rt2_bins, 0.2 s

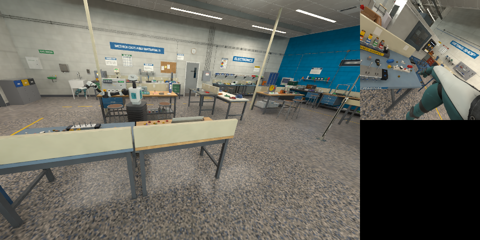R 508 -601 371, 38 -15 -91, 88 -25 40, 96, tips 15 -12 123, 23 106 124, 6 106 125, -10 40 66, -21 39 60. Base. Camera 2197 877 819, -92 -1 -40, -4 100 6

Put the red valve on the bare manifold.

0 141 116 88 133 144 137 0 128 128 128 128 128 128 128 128 128 128 128 128 128 128 128 128 128 128
